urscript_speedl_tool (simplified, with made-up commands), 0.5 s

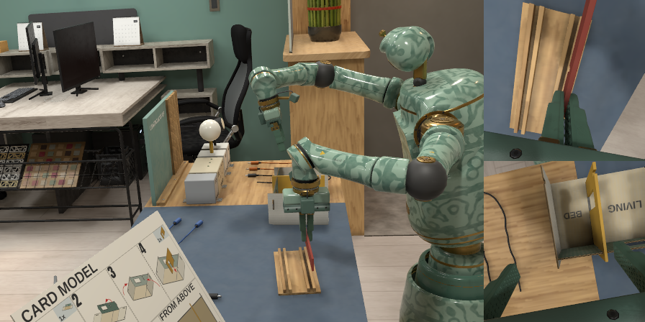R 95 547 1883, 25 97 -3, -7 -2 -100, 110. L 122 648 1384, -1 100 1, 100 1 0, 4. Base. Camera 740, -2 30 95, 100 6 0

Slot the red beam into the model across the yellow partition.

right: speedl(in_tool([0.000, 0.000, 0.000, 0.00, 0.00, 0.00]), a=5)
right: rq_move(0)
left: speedl(in_tool([0.218, 0.042, -0.094, 0.01, -0.04, 0.08]), a=5)
left: rq_move(255)
set_base([0.000, 0.000, 0.000])
